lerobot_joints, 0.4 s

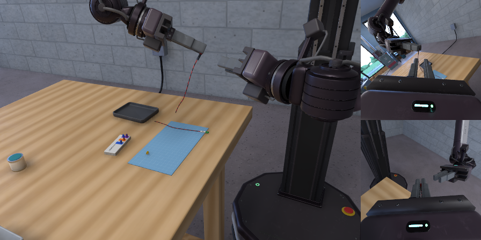R joints 84 61 -109 85 -60 63 -19, 416 -212 231, -33 83 -45, 78 51 37, 4. L joints 67 8 -126 50 49 65 -123, 454 -131 212, -45 -89 -4, -69 37 -62, 14. Torso joints 843. Camera 964 68 390, -74 -47 -48, -50 86 -7
{"right_j1.pos": 84.4, "right_j2.pos": 61.0, "right_j3.pos": -109.5, "right_j4.pos": 85.2, "right_j5.pos": -60.1, "right_j6.pos": 62.5, "right_j7.pos": -18.6, "right_grip.pos": 3, "left_j1.pos": 66.9, "left_j2.pos": 8.2, "left_j3.pos": -126.0, "left_j4.pos": 50.2, "left_j5.pos": 48.7, "left_j6.pos": 65.0, "left_j7.pos": -122.7, "left_grip.pos": 13, "t1.pos": 842.5}

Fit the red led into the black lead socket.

{"right_j1.pos": 85.8, "right_j2.pos": 69.0, "right_j3.pos": -108.1, "right_j4.pos": 92.3, "right_j5.pos": -61.5, "right_j6.pos": 47.2, "right_j7.pos": -11.3, "right_grip.pos": 4, "left_j1.pos": 68.6, "left_j2.pos": 14.2, "left_j3.pos": -126.9, "left_j4.pos": 54.4, "left_j5.pos": 51.3, "left_j6.pos": 67.3, "left_j7.pos": -121.9, "left_grip.pos": 13, "t1.pos": 842.5}
